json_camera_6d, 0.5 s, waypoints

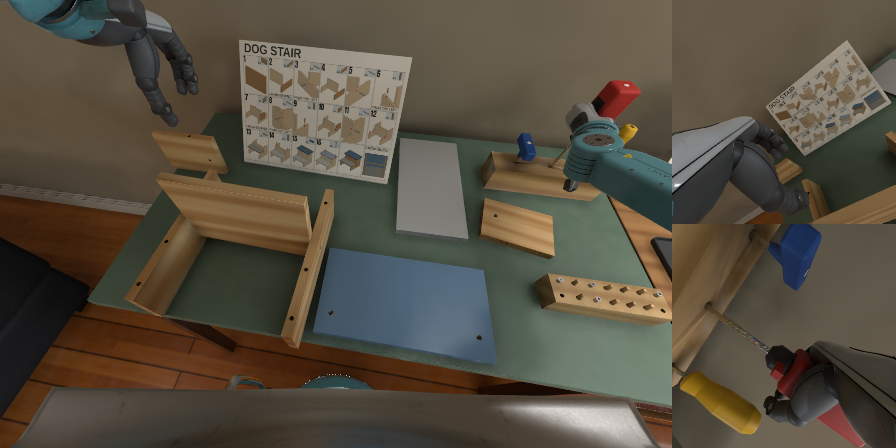R 598 -231 597, 94 -19 28, -31 -82 48, 0, tips 21 29 123, 20 38 106, 6 31 86. L -224 -177 388, 1 55 84, -3 84 -54, 58, tips 15 -10 124, 21 -83 125, 4 -83 125. Base. Camera 1366, 0 -56 -83
{"right": {"position": [0.598, -0.231, 0.597], "rotation": [-0.139, 0.542, 0.829, -0.311, -0.819, 0.483], "gripper": 0.000, "thumb": [0.021, 0.029, 0.123], "index": [0.020, 0.038, 0.106], "middle": [0.006, 0.031, 0.086]}, "left": {"position": [-0.224, -0.177, 0.388], "rotation": [0.999, 0.017, -0.027, -0.029, 0.838, -0.545], "gripper": 0.058, "thumb": [0.015, -0.010, 0.124], "index": [0.021, -0.083, 0.125], "middle": [0.004, -0.083, 0.125]}, "base": [0.000, 0.000, 0.000]}

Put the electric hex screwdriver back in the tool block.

{"right": {"position": [0.598, -0.234, 0.592], "rotation": [-0.137, 0.541, 0.830, -0.311, -0.819, 0.483], "gripper": 0.000, "thumb": [0.024, 0.048, 0.119], "index": [0.020, 0.032, 0.103], "middle": [0.006, 0.026, 0.073]}, "left": {"position": [-0.224, -0.177, 0.388], "rotation": [0.999, 0.017, -0.027, -0.029, 0.838, -0.545], "gripper": 0.058, "thumb": [0.015, -0.010, 0.124], "index": [0.022, -0.083, 0.125], "middle": [0.004, -0.083, 0.125]}, "base": [0.000, 0.000, 0.000]}
